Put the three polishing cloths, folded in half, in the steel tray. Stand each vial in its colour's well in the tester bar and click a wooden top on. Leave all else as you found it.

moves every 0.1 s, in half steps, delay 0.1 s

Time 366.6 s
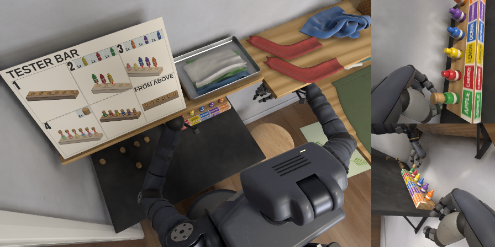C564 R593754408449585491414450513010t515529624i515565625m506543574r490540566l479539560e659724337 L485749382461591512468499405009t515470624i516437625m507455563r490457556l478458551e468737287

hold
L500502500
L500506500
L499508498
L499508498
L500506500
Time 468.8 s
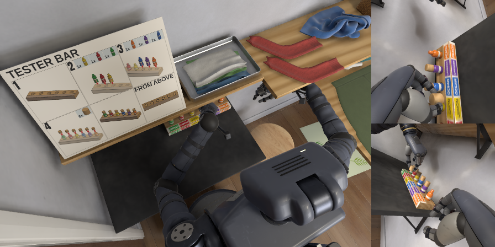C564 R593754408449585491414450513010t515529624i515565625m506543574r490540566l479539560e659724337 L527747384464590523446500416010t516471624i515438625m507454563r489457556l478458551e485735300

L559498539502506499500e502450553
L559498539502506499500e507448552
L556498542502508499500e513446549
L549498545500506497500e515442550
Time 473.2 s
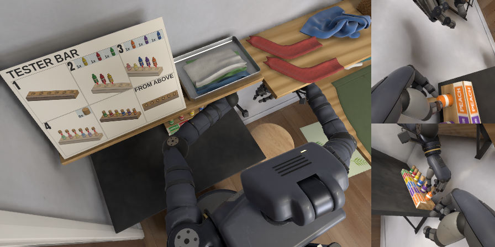C564 R593754408449585491414450513010t515529624i515565625m506543574r490540566l479539560e659724337 L549754412466591526440500420002t517468625i516445626m507457574r490460565l479461560e493701325

Lt500498499i500501499m500500499l500500499
L495502504t500502500i500499500r500500499
Lt500504500i500497500
Lt499504500i499496500
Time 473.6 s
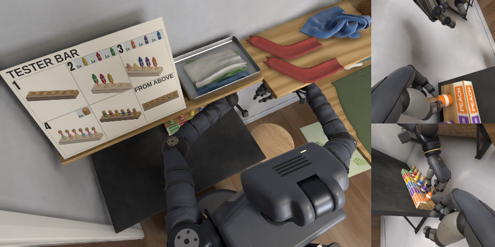C564 R593754408449585491414450513010t515529624i515565625m506543574r490540566l479539560e659724337 L549754412466591526440500420003t517468625i516445625m507456573r490460565l479461559e493701325

Lt499505500i499495500
Lt498511500i499485500m500500501r500500501l500500501
Lt498513499i499483500
Lt499506499i500489500
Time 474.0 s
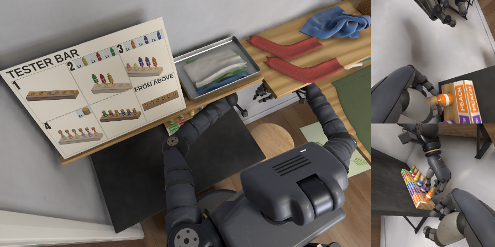C564 R593754408449585491414450513010t515529624i515565625m506543574r490540566l479539560e659724337 L549754412466590526440500420017t516477625i515434625m507456573r491460565l478461559e493701325

Lt499500500i500497500
Lt500497500i500501500
L502498499
L502496499
hold
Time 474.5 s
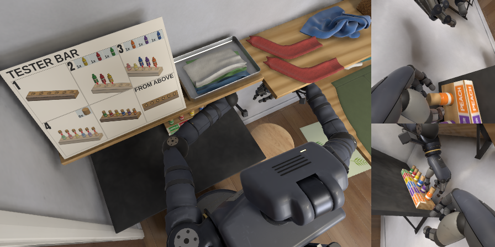C564 R593754408449585491414450513010t515529624i515565625m506543574r490540566l479539560e659724337 L549754412466590526440500420023t515480624i515427625m507456574r490460566l478461560e493701325

L500496500
L500496500
L500496500
L499496498
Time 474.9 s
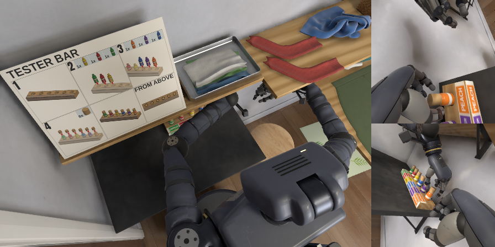C564 R593754408449585491414450513010t515529624i515565625m506543574r490540566l479539560e659724337 L549753412466590526440500420023t515479624i515427625m507456574r490460566l478461560e493701325

hold
hold
hold
L498500501
L497500500
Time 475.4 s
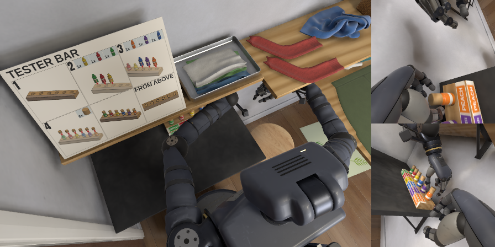C564 R593754408449585491414450513010t515529624i515565625m506543574r490540566l479539560e659724337 L549752412466590526440500420023t515479624i515427625m507456574r490460566l478461560e493701325

L497500500
hold
hold
hold
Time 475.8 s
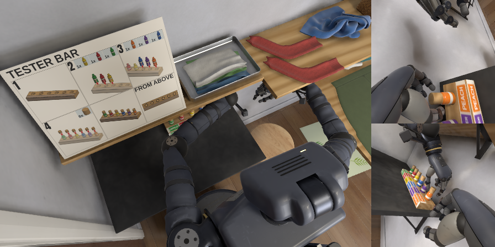C564 R593754408449585491414450513010t515529624i515565625m506543574r490540566l479539560e659724337 L548752412466590526440500420023t515479624i515427625m507456574r490460566l478461560e493701325

Lt500496500i500505500
hold
Lt500496500i500505500
Lt500496500i500505500
Lt500496500i500505500
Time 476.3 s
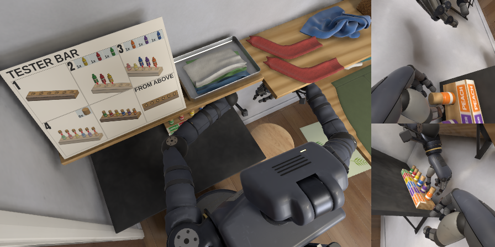C564 R593754408449585491414450513010t515529624i515565625m506543574r490540566l479539560e659724337 L548753412466590526440500420016t516475624i515432625m507456574r490460566l478461560e493701325

Lt499496500i500505500
Lt499496500i500505500
Lt500498500i501506500
Lt501495499i501505499
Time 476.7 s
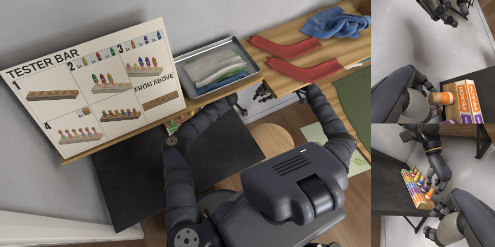C564 R593754408449585491414450513010t515529624i515565625m506543574r490540566l479539560e659724337 L548752412466590526440500420010t515472625i515437626m507456574r490460566l478461560e493701325

Lt501490497i501509496m500500497r500500498l501500498
Lt502485495i502513494r500500497
Li502513495m500500497l501500497
Lt501485496i502514496m500500497r500500497
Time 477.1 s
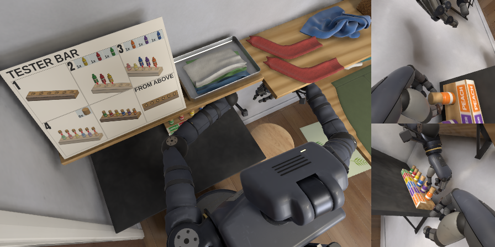C564 R593754408449585491414450513010t515529624i515565625m506543574r490540566l479539560e659724337 L548752412466590526440500420008t515471624i515439625m507456571r491460563l479461558e493701325

Lm500500497r500500497l500500498
Lm500500497l500500498
Lt501486496m500500497r499500497l500499498
hold
Lm500500497r500499497l500499498
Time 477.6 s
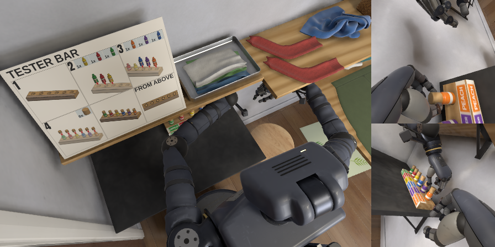C564 R593754408449585491414450513010t515529624i515565625m506543574r490540566l479539560e659724337 L548753412466590526440500420008t515471624i515439625m507456566r490460558l479460554e493701325

hold
L500500500t502481494i504519493m500499498l500499498
L500502500t502479493i504520492m500499498r499499499
L500504500i503521492
L499506498t503478493r500499499l500499499
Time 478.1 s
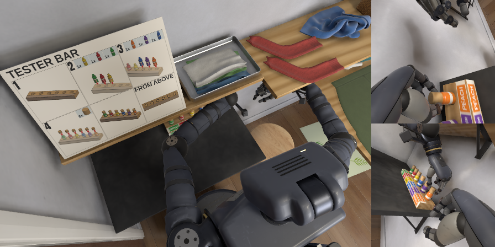C564 R593754408449585491414450513010t515529624i515565625m506543574r490540566l479539560e659724337 L548753412466590526440500420008t515470624i517439625m507455563r490459557l478459552e493701325

L499506498
L497508500
L497510500
L497512500
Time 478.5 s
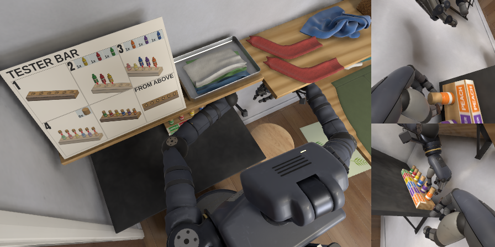C564 R593754408449585491414450513010t515529624i515565625m506543574r490540566l479539560e659724337 L548753412466590526440501420008t514470624i515439625m507455563r490458556l478458551e493701325

hold
L498512501
L497512500
hold
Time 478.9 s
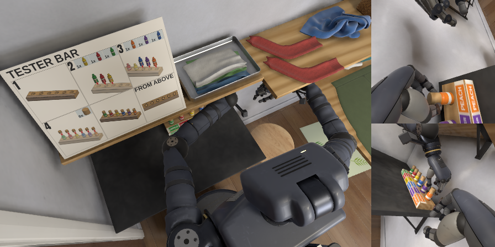C564 R593754408449585491414450513010t515529624i515565625m506543574r490540566l479539560e659724337 L548754412466590526440500420008t514470624i515439625m507455563r490458556l478458551e493702325

hold
hold
L500504500t504481494i503519493r499499500
L500502500t504483495i503517494
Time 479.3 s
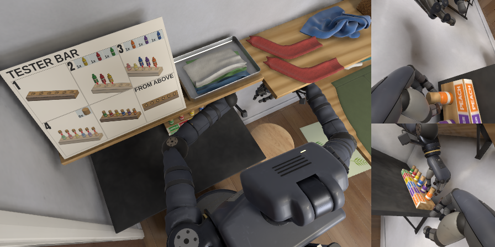C564 R593754408449585491414450513010t515529624i515565625m506543574r490540566l479539560e659724337 L548754412466590526440500420007t515469624i515439625m507455563r490458556l478458551e493702325

L500500500i503516494
L498498501t503484495i503515495
L500496500t502485495i502515495
L500494500i502515495
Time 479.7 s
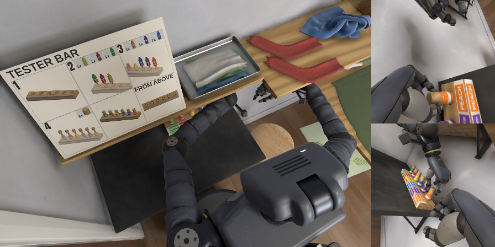C564 R593754408449585491414450513010t515529624i515565625m506543574r490540566l479539560e659724337 L548754412466590526440500420008t516470624i516439626m507455563r490457556l478458551e493701325

Lt502485496
L499496498
hold
hold
